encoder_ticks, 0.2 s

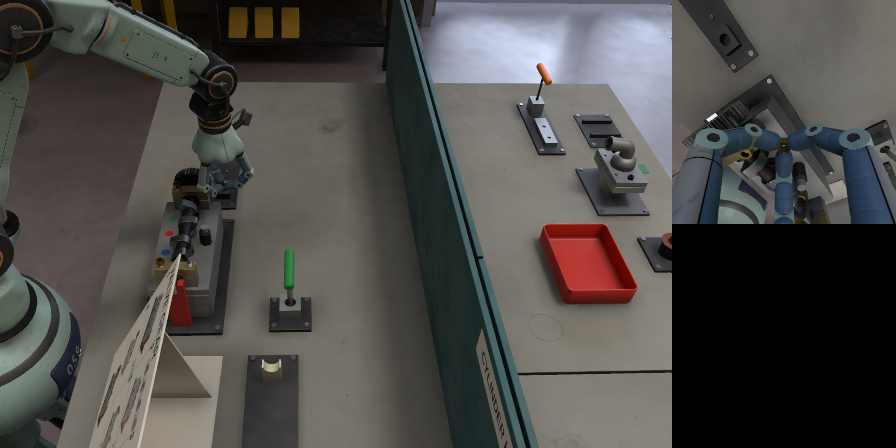R joints -34 13 111 -5 50 101, 354 244 148, 0 1 -100, 45 -89 -1, 9, tips 0 -13 132, 11 6 132, -11 6 132. Torso joints 285. Base. Camera 497 -758 977, 6 73 -68, 100 -6 3
1658,2196,3313,1992,2612,3194,9,0,-13,132,11,6,132,-11,6,132,285,0,0,2048

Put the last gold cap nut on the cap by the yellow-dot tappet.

1730,2123,3387,1997,2610,3119,0,0,-11,130,7,4,129,-7,4,129,285,0,0,2048
